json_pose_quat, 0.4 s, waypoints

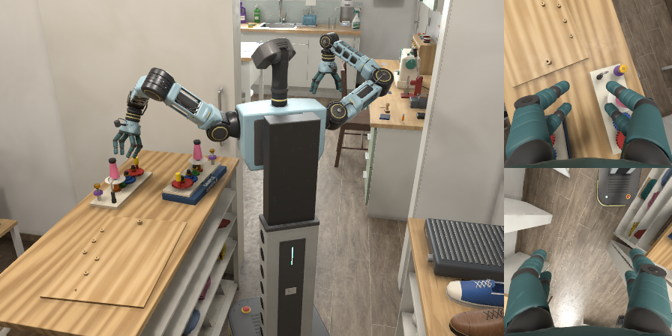R 392 -330 397, 0 0 -100, 0 100 0, 112, tips 19 -66 131, 19 66 131, -19 66 131, -19 -66 131. L 244 595 235, -31 31 -90, 70 72 1, 50, tips 19 33 131, 19 -33 131, -19 -33 131, -19 34 131. Base. Camera -1524 480 979, 88 -21 -43, -23 -97 -1
{"right": {"position": [0.392, -0.330, 0.397], "rotation": [0.001, 0.000, -1.000, 0.000], "gripper": 0.112, "thumb": [0.019, -0.066, 0.131], "index": [0.019, 0.066, 0.131], "middle": [-0.019, 0.066, 0.131], "ring": [-0.019, -0.066, 0.131]}, "left": {"position": [0.244, 0.595, 0.235], "rotation": [0.207, -0.366, -0.903, -0.087], "gripper": 0.050, "thumb": [0.019, 0.033, 0.131], "index": [0.019, -0.033, 0.131], "middle": [-0.019, -0.033, 0.131], "ring": [-0.019, 0.034, 0.131]}, "base": [0.000, 0.000, 0.000]}

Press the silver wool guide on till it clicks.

{"done": true}
